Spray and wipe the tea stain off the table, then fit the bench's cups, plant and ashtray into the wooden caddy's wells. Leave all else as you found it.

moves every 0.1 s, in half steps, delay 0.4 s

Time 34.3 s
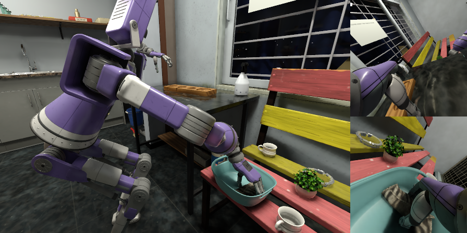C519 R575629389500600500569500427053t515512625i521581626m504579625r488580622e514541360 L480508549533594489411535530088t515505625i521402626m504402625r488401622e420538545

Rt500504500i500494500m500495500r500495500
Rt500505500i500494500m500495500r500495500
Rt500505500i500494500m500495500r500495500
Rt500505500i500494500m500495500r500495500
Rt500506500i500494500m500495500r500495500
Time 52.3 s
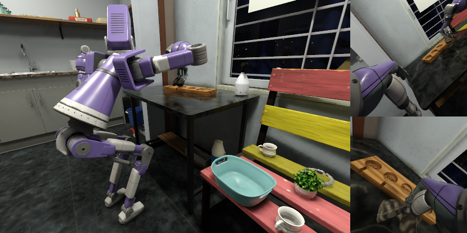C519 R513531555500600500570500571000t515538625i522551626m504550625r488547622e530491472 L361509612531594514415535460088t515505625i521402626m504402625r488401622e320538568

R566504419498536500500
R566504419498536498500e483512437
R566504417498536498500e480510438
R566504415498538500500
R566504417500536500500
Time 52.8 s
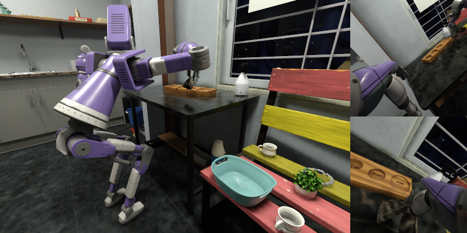C519 R532532532499600501590500543000t515538625i522551626m504550625r488547622e529495450 L361508612531594514415535460088t515505625i521402626m504402625r488401622e320538568

R566504417500536500500
R566504415498536500500
R568504415498536500500
R568504417500536498500
R566504417500538498500
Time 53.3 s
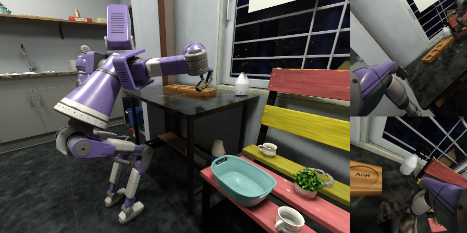C519 R550533509500600501600500509000t515539625i522551626m504550625r488547622e524499433 L361509612531594514415535460088t515505625i521402626m504402625r488401622e320538568

R566504417498538500500
R566506417498536500500
R564510412500536498500
R558514412500534498500
R551522407498532500500
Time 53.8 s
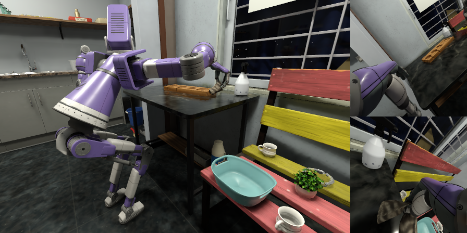C519 R569534486500600501597500475000t515539625i522551626m504550625r488547622e519503424 L361508612531594514415535460088t515505625i521402626m504402625r488401622e320538568

R541530407498528500500
R531542406500524498500e478516474 Le500502500
R519550407500520498500
R506558412500516498500
R496564415500512500500
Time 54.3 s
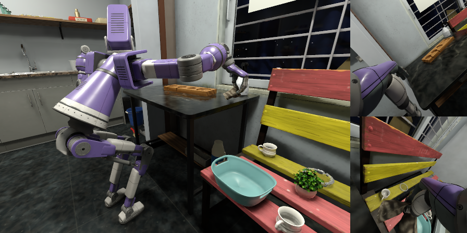C519 R585538462499600500584501446000t515539625i522551626m504550625r488547622e516504420 L361508612531594514415535460088t515505625i521402626m504402625r488401622e320538568

R488568419500508500500
R482570420e459516463
R479570424498504498500e458516465
R479572424e462512469
R479572426500504500500e464506473
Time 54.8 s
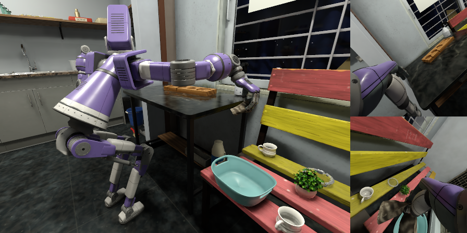C519 R588554437500600500574501433000t515539625i522551626m504550625r488547622e508508411 L361508612531594514415535460088t515505625i521402626m504402625r488401622e320538568

R478574422e468508478
R478572422500504500500e473510480
R479570424e475508484
R479572424500504500500e483510489
R477572424500504500500e486512493 Le502502502
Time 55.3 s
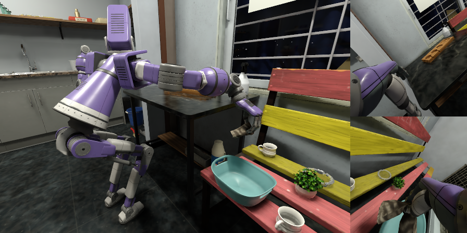C519 R582574416500600500572500430000t515539625i522551626m504550625r488547622e498511402 L361508612531594515415535460088t515505625i521402626m504402625r488401622e320538568

R481560434e492512497
R486548447500502500500e496510500
R492528469
hold
hold
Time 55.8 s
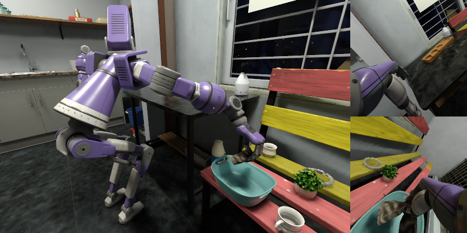C519 R577593395500600500570500428000t515539625i522551626m504550625r488547622e492514399 L361508612531594515415535460088t515505625i521402626m504402625r488401622e320538568

hold
hold
Re508484503
Re518470505
Re521464510 Le498498494
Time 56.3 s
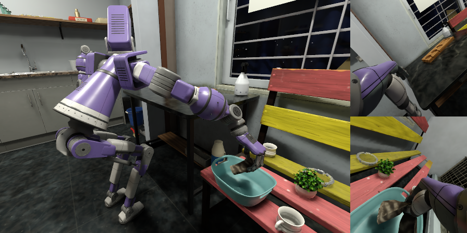C519 R575598390500600500569500428000t515539625i522551626m504550625r488547622e492515399 L361508612531594514415535460088t515505625i521402626m504402625r488401622e320538569

Re521466512
Re519472511
Re521472514
R500500500e519474513
Re519478513
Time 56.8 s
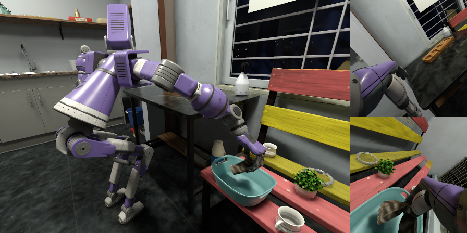C519 R575599390500600500569500428000t515539625i522551626m504550625r488547622e495510400 L361509612531594514415534460088t515505625i521402626m504402625r488401622e320538568

Re521478516
Re519480515
Re517482515
Re513484513
hold
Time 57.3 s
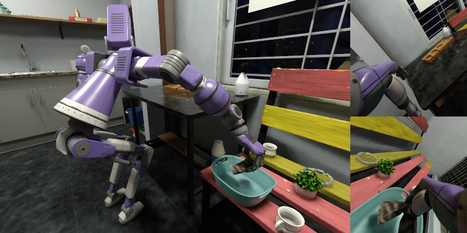C519 R575598390500600500569500428000t515539625i522551626m504550625r488547622e500503404 L361508612531594515415535460088t515505625i521402626m504402625r488401622e320538568

hold
hold
hold
R500526500
R500552500
